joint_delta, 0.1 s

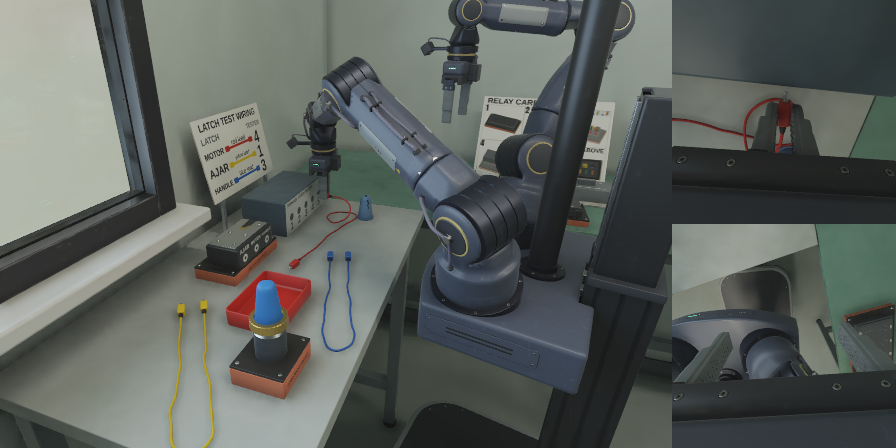R joints -37 -18 -5 114 -18 95 33, 240 -203 307, 0 0 -100, 0 -100 0, 110. L joints -26 68 13 56 -29 68 59, 556 -106 69, 2 -6 -100, 25 -97 6, 13. Torso joints 533. Base. Camera -75 840 499, 48 -77 -42, -85 -53 0

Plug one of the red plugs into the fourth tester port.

L507517502494495486473487 B500500500
